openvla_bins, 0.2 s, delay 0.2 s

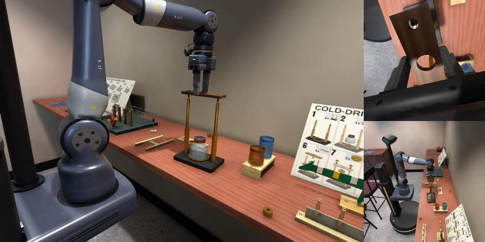R 68 -109 714, -4 96 27, 58 -20 79, 50. Base. Camera 360, 4 -96 -27

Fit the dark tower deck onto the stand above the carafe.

128 133 130 128 128 128 92 128 128 128
